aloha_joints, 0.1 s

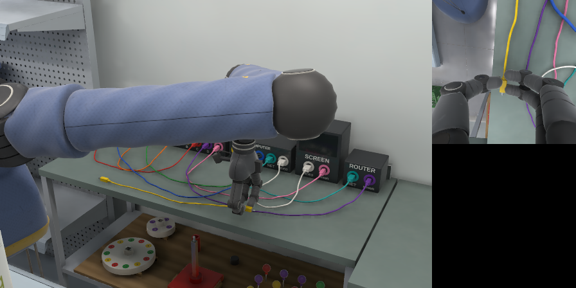R joints 112 64 -120 124 -76 2 132, 598 -408 43, 1 0 -100, 96 26 1, 3, tips 0 -15 159, 15 10 160, -15 13 160. Torso joints 675. Base. Camera -396 -1181 824, 68 60 -42, 65 -76 -2
[1.953, 1.121, -2.099, 2.156, -1.327, 0.029, 2.300, 0.02, 0.000, -0.015, 0.159, 0.015, 0.010, 0.160, -0.015, 0.013, 0.160, 0.675, 0.000, 0.000, 0.000]

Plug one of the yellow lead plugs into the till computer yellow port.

[1.955, 1.112, -2.096, 2.151, -1.329, 0.040, 2.273, 0.00, 0.000, 0.008, 0.143, 0.015, -0.009, 0.148, -0.015, -0.008, 0.148, 0.675, 0.000, 0.000, 0.000]
